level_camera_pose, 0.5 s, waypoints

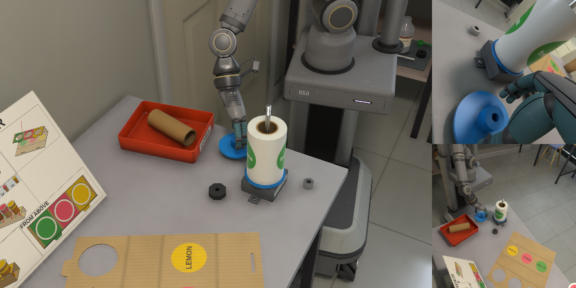R 30 785 915, 0 100 0, 16 0 -99, 62, tips 13 2 105, 20 76 106, 5 78 105. Base. Camera 831, -2 66 75, 100 3 0
R508696479500600500516500401062t500500500i500500500m500500500 B500500500

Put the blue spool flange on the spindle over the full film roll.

R508700479500600500516500401048t500507500i501493500m500491500
